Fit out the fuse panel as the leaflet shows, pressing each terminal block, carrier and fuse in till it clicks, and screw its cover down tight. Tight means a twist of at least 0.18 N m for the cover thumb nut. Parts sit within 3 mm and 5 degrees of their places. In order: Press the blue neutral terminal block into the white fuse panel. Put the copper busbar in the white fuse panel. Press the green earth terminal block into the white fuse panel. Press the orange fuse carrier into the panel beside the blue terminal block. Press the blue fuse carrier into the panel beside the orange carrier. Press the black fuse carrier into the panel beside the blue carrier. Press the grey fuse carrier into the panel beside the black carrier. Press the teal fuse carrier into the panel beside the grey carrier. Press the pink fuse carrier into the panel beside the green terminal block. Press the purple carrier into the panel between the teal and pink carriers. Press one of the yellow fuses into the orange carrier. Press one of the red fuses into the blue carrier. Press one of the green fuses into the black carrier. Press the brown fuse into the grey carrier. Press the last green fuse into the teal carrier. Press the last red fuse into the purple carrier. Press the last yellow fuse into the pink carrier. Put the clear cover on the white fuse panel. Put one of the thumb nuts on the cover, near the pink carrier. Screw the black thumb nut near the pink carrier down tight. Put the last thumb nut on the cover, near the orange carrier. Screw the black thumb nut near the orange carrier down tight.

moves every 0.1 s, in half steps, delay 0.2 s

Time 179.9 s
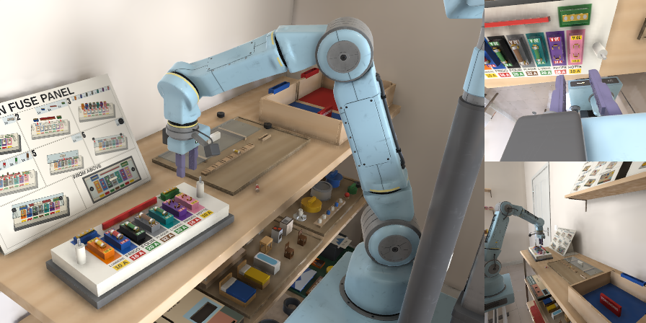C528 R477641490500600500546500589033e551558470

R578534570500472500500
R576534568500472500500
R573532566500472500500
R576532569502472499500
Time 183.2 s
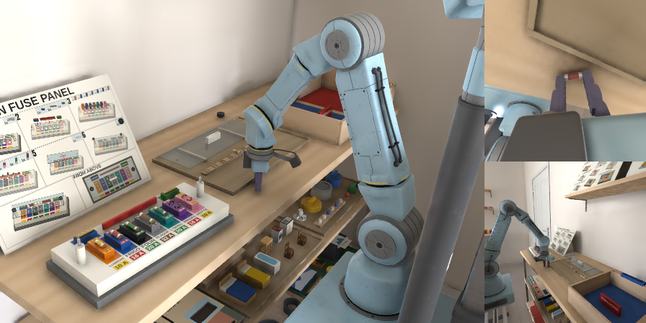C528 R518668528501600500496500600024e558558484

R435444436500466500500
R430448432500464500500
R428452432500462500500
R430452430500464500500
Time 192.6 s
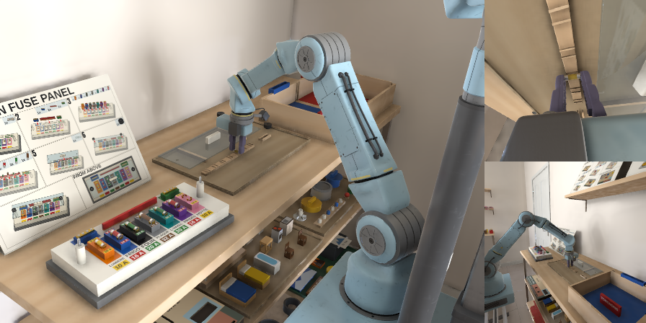C528 R506668575500600500418500557021e548576516

R479444442
R472456421498502499500
R469474412
R469482406500502500500
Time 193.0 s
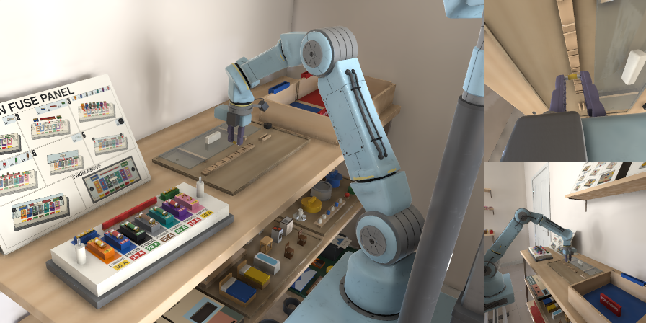C528 R503656566499600500418499557021e550569506

R467482403500502500500
R467480403500502500500
R468482408500504500500
R468482408
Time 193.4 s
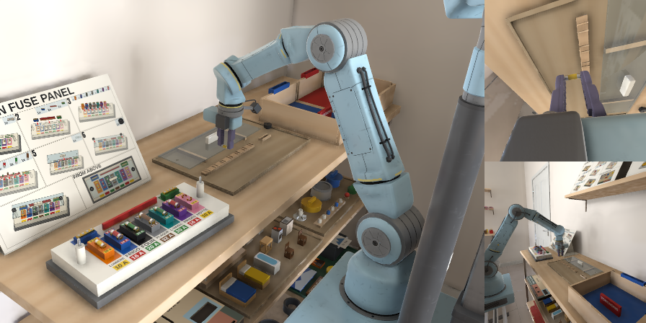C528 R496651545500600500419500558021e551563494

R468482408498502499500
R469482406
R467482403500502500500
R467480403500504500500
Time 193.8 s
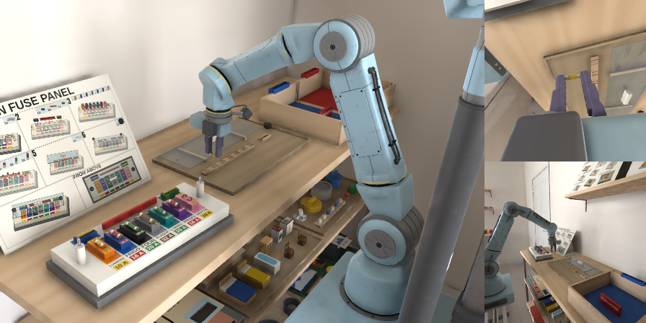C528 R489648527500600500420500560021e552561487

R468482408
R468486408500502500500
R468492408500502500500
R475520428
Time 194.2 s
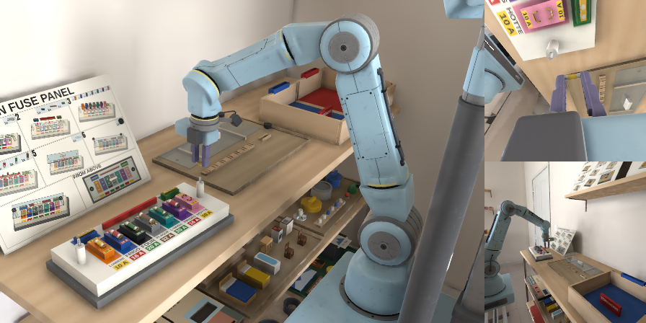C528 R481643503500600500421500562021e552559477

R485548458
R493550481
R498534493500502500500
R500522500
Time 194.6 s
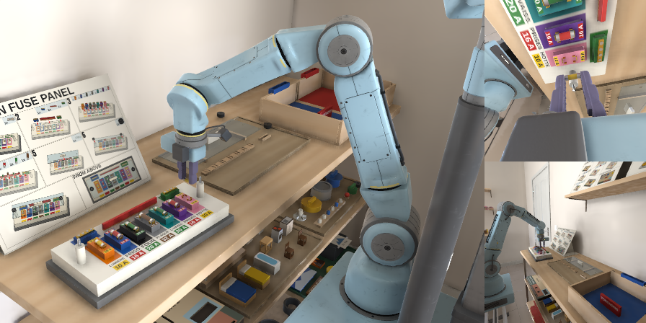C528 R477649490500600500422500562021e548560476

R499516502
hold
R500502500
hold
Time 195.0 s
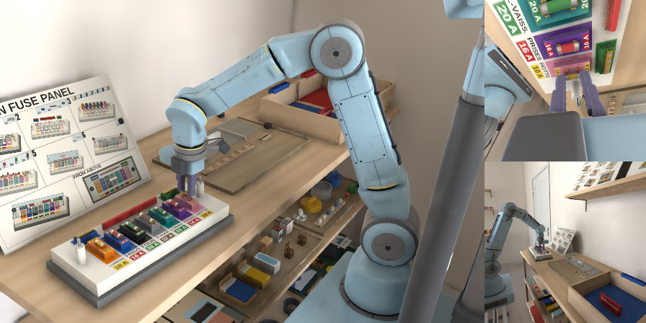C528 R477653489500600500422500563021e546561476

hold
R500502500
hold
R500506500
R500508500
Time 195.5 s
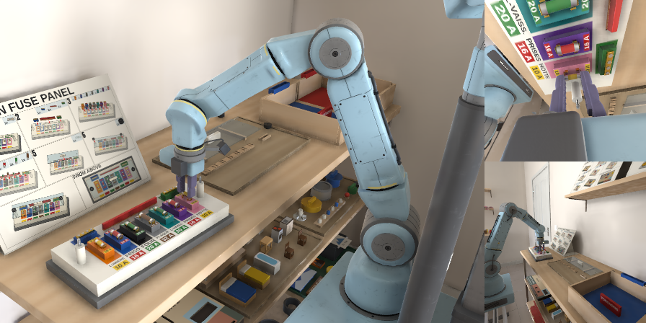C528 R477654489500600500422500563021e546561476

R500510500e495502495
R500510500
hold
R500508500
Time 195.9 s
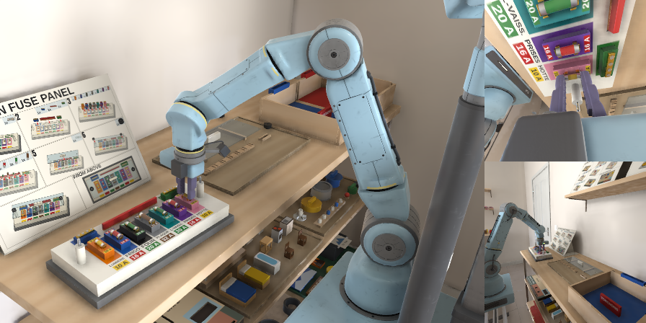C528 R477655489500600500422500563021e546561475

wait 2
R500520500
R500530500
R500526500
R500524500
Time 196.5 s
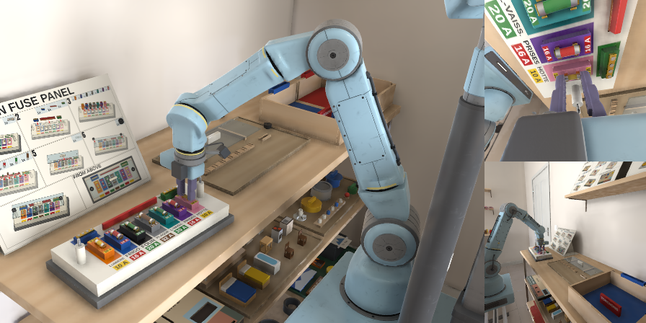C528 R477656489499600500422499563022e545561476

R500512500
R500502500
R500498500
hold
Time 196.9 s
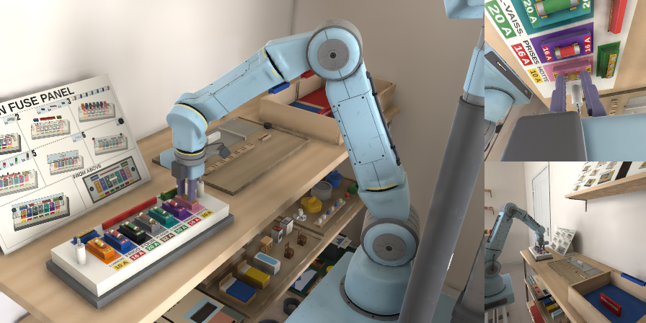C528 R477656489500600500422500563021e545561475

hold
R502500499500500500510
R505500497500500500508
hold
R501500498
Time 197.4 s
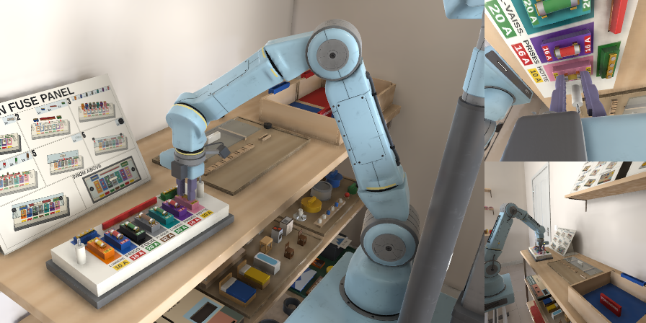C528 R477656489500600500422500563024e546561475

hold
hold
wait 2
R500476500
R501452504
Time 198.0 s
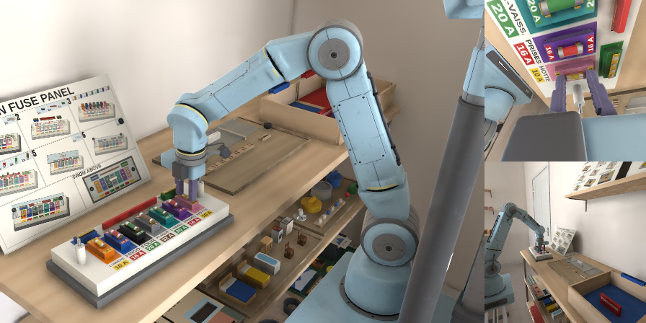C528 R477656489500600500422500563030e546561475

R504438528
R506442558500498500494
R507468583
R509496598498496499500
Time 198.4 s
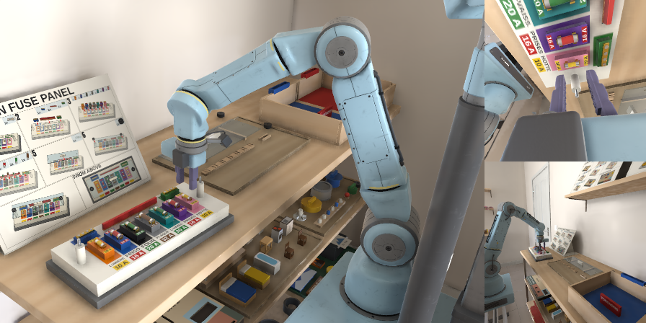C528 R478646493500600500422500563029e551559476

R509512607
R510512611500498500500
R509510607
R511510607500498500500
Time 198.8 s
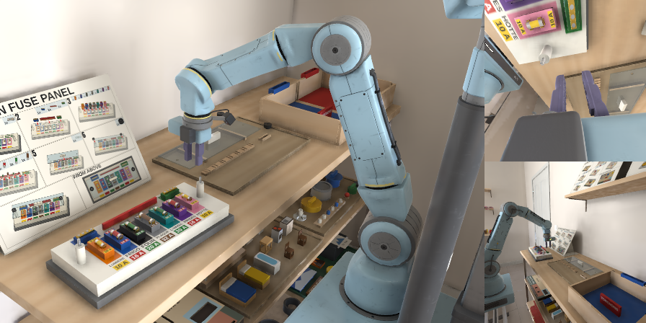C528 R480644515500600499421501561024e548562485

R511512607500496500500
R511512607
R509512609502498501500
R510510605502496501500
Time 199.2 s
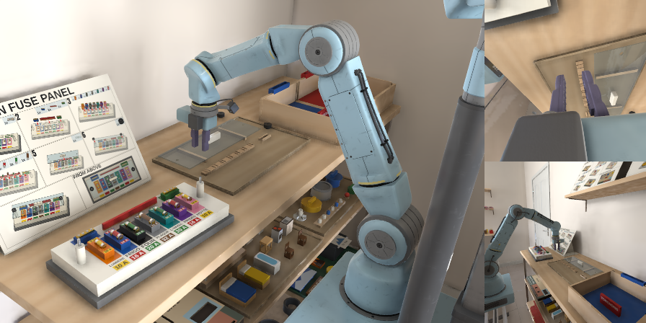C528 R482646536500600499420501559024e545566493

R511510607
R510510609500498500500
R510510605500498500500
R510512605500498500500
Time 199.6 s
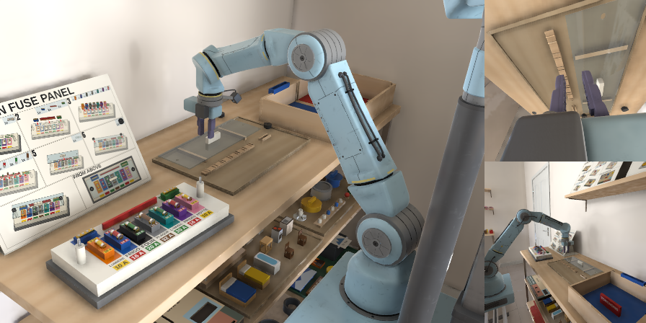C528 R484649560500600500418500558024e542573507

R508518596500498500500
R506526581
R505536549
R502538521502498501500
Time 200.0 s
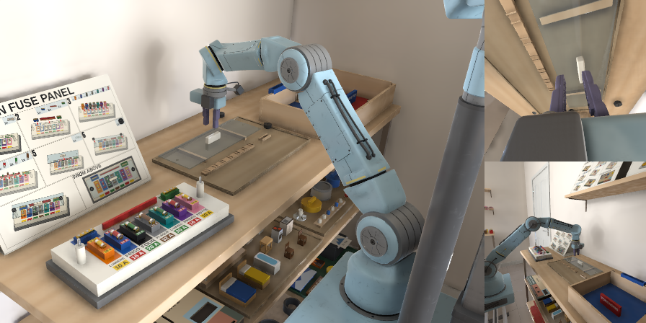C528 R486653585500600499417501556024e538589524

R499524504
hold
R500500500
hold
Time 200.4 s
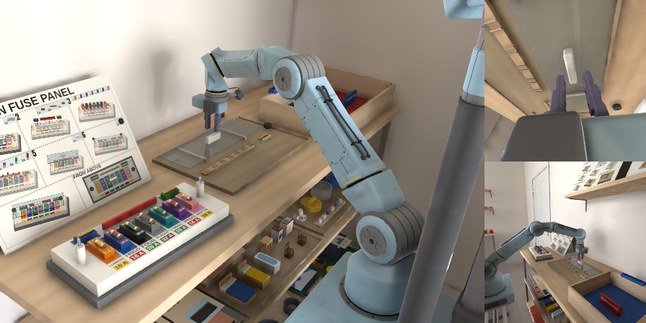C528 R487659589500600500417500555024e537591527

R500502500
R500516500500502500500
R499530502498504499500
R501536502
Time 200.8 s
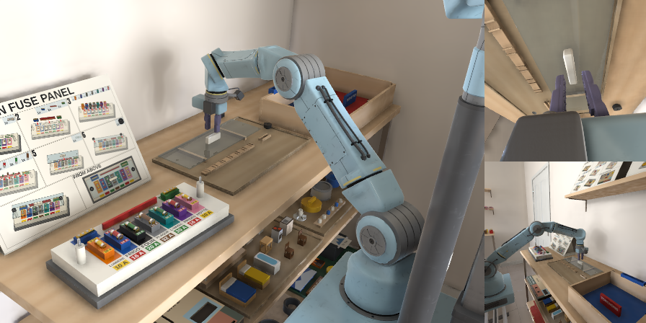C528 R487659590500600500417500556024e537592527

R502532501
R498520501
R495508503
R495502503
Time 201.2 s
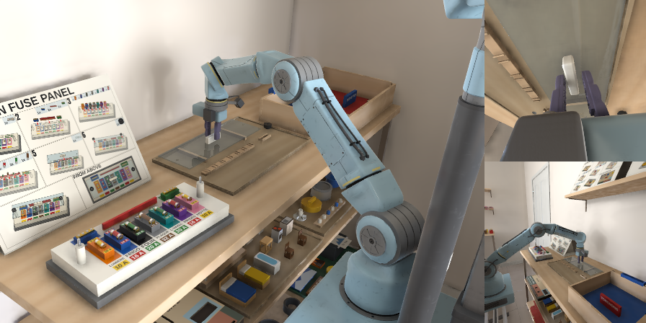C528 R487666590501600499418501557024e536594529

hold
hold
R500500500500500500476
hold
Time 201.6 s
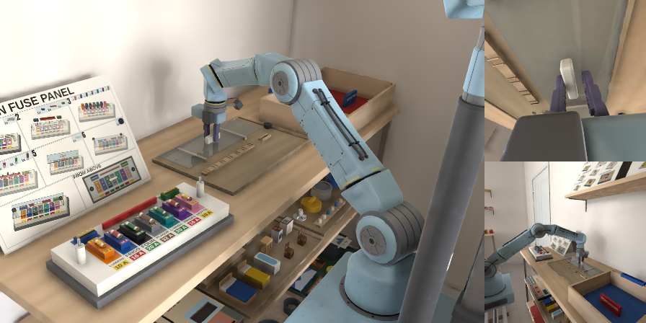C528 R486667590500600499418501557024e536595529

hold
hold
hold
hold
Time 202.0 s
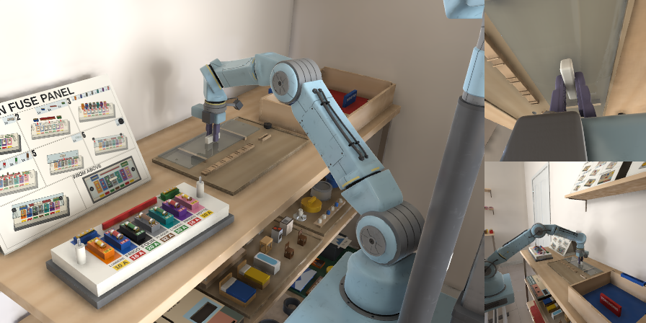C528 R486667590500600499418501557014e536595529

hold
hold
R501476498
R500450492
R494430469
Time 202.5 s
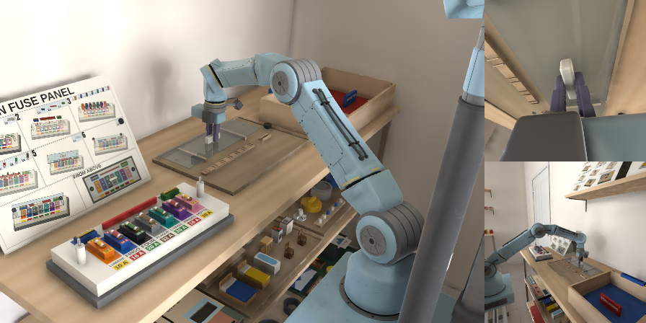C528 R486667590501600499418501557013e536594529

R485426442e502448449
R478446417500502500500e502442436
R477472404e504446435
R476484395500502500500
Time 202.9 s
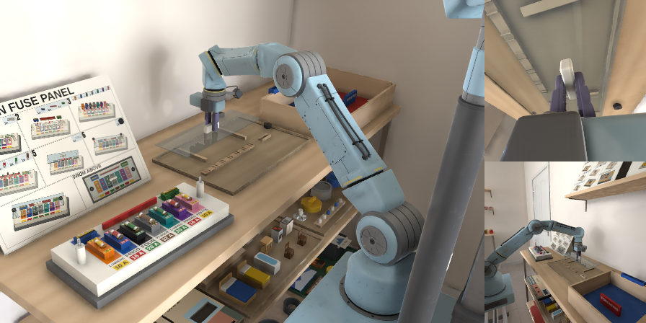C528 R485654583500600499418501557013e537587522

R474484393
R476484395500502500500
R476486395
R476484395500502500500
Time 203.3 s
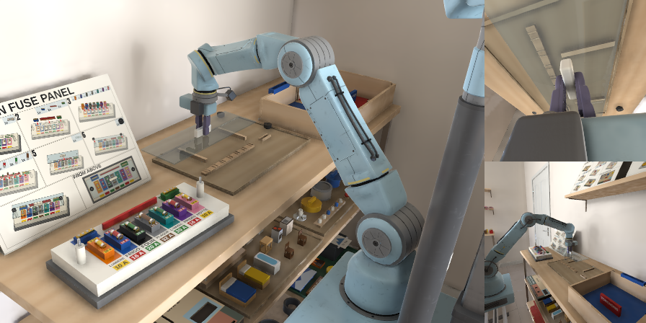C528 R479649558500600500419500558013e538574505

R475486397
R475486397
R474484395498502501500
R474484393
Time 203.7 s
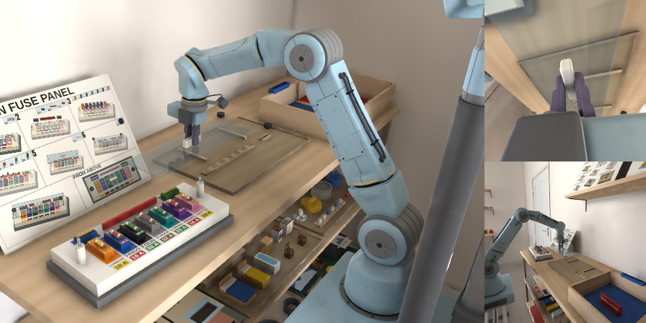C528 R473646535500600500420500560013e540568493

R476484395500502500500
R475486397
R476484393500502500500
R476484395
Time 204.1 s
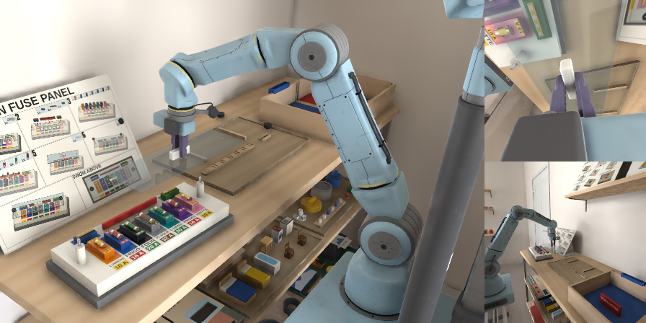C528 R467642512500600499421500561013e540565483

R475484397
R475486397500502500500
R474486395
R477492400
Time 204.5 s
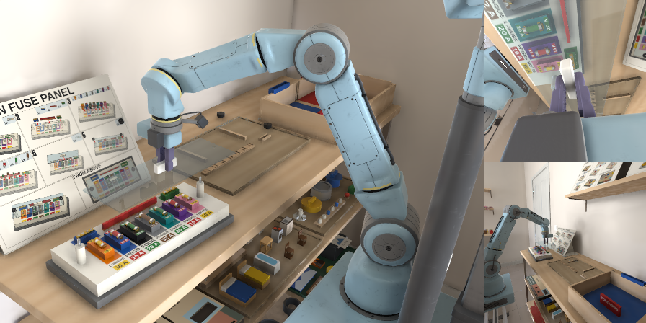C528 R462639488500600499421500562013e539564474

R479502413
R486516446e484508475
R495528482
R500526500
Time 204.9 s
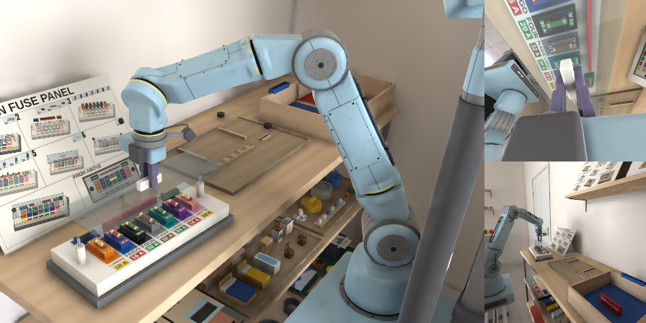C528 R457639468500600499422500562013e536565468

R501518502500502500500
hold
hold
hold
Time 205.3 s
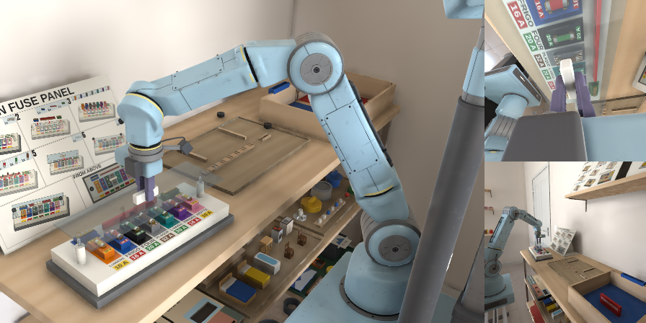C528 R457644467500600499422500563013e535566467

R500502500
R498506499
hold
hold
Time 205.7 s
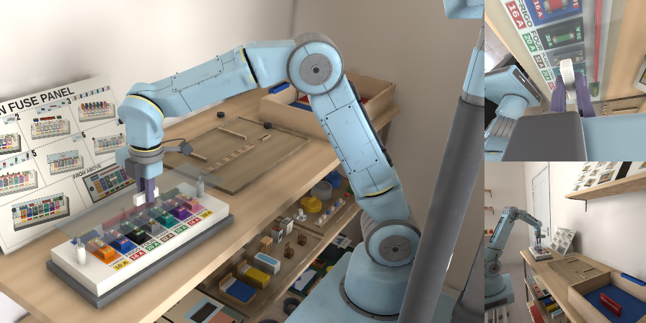C528 R457645467500600500422500563013e534566467

R501498498499500502500
hold
hold
R501500502502500501500
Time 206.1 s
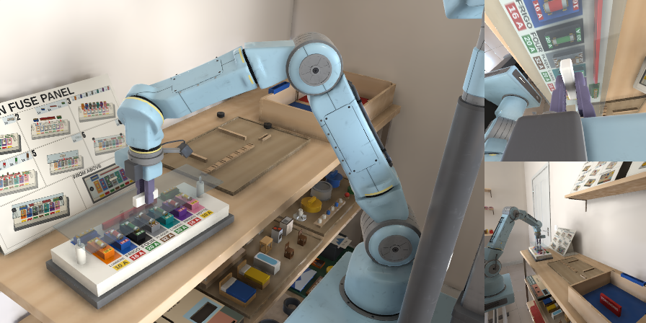C528 R457645467499600499422500563013e535566467

R501500502502500499500
hold
hold
hold
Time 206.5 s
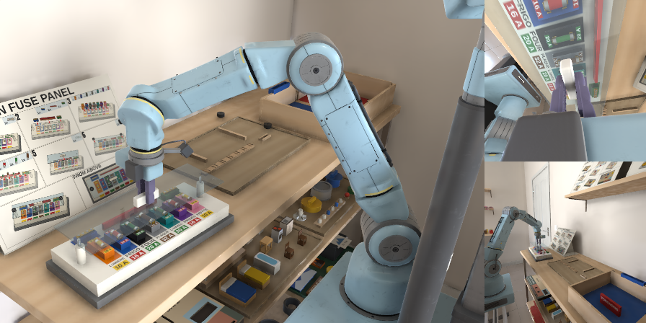C528 R457645467500600500422500563013e534566467

R501504498
R501508498
R501510498
R500512500
R500516500
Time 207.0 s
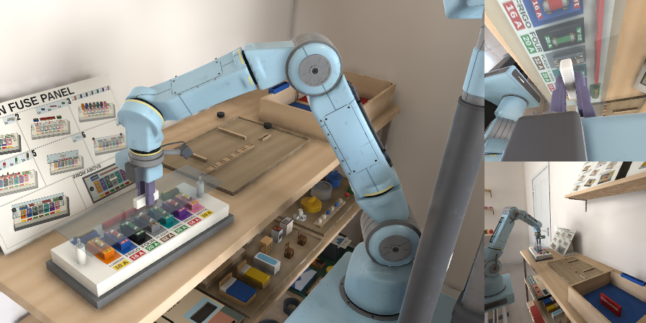C528 R457646467500600500422500563013e534566467

R500516500
R500510500
hold
R500502500500500500500
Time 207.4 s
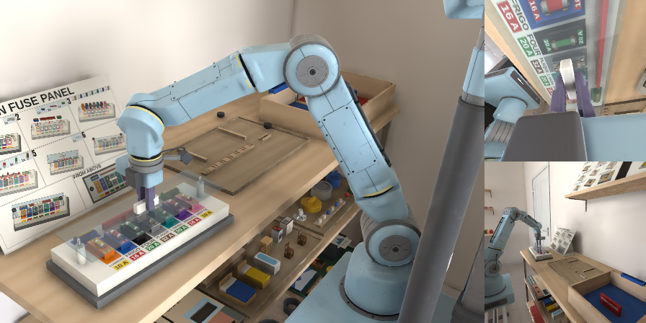C528 R457650467500600500422500563013e533567467

hold
R500504500500500500510
R500504500500500500509
hold
hold
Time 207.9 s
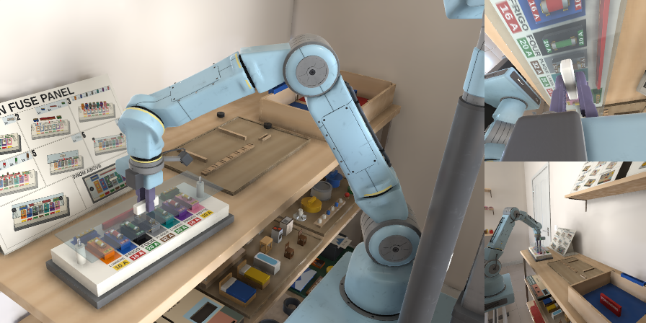C528 R457650467500600500422500563020e533567467

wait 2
R502484499
R503464497
R503438497
R502424499
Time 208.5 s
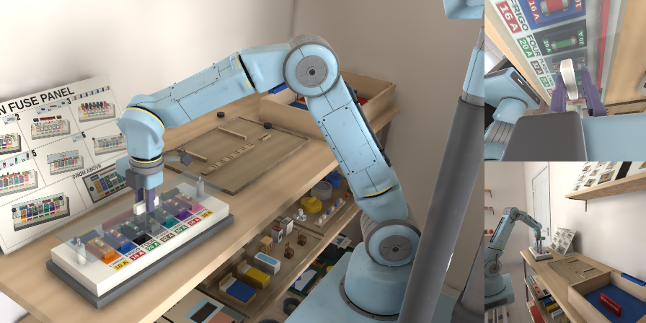C528 R457648467500600500422500563022e534566467

R502432501
R500452500
R500476500
hold
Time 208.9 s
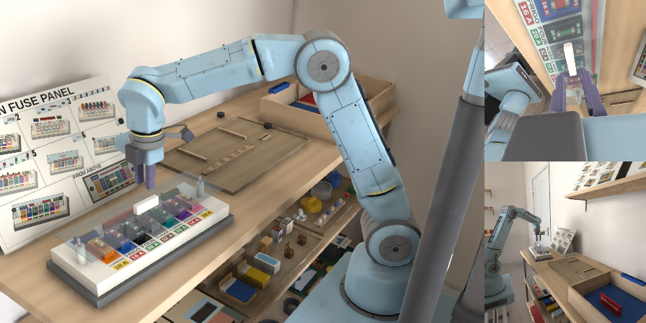C528 R458634466500600500422500563022e538564467

hold
hold
R500500500
B500498500
B500489500
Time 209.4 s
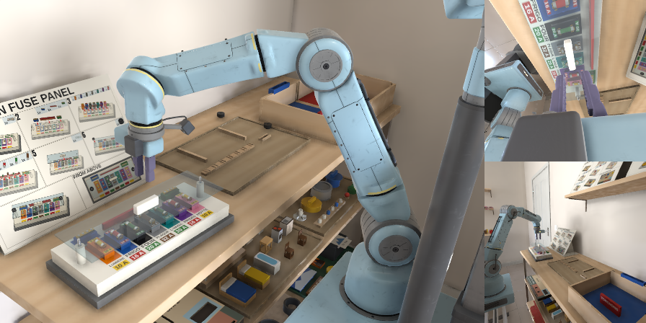C528 R458631466500600500422500563022e538564467

B501476500
B501463499
B500453499
B501447499
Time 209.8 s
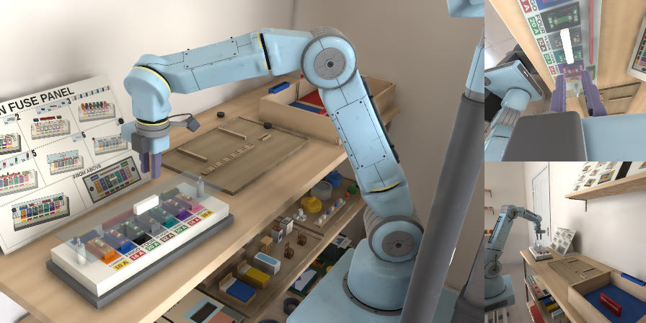C528 R463631474500600500422500563022e544564475

B502443499
B501440499
B501441500
B502443500
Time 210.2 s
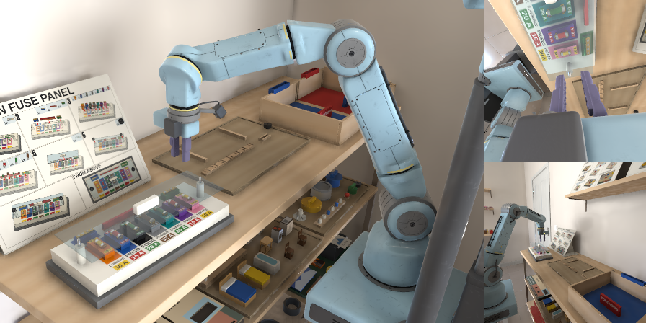C528 R477631495500600500423500563022e558564495

B501450499
B501457499
B501469500
B500480500
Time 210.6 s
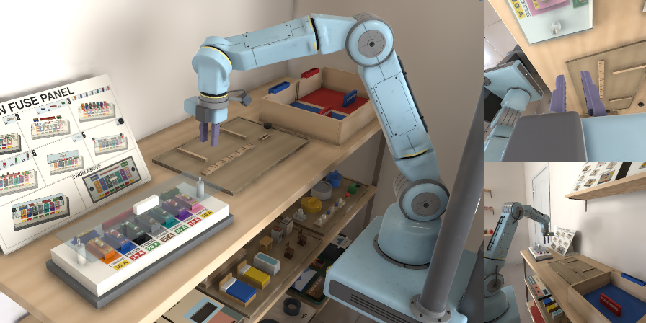C528 R489631512500600500423500563022e569564510

hold
hold
hold
hold
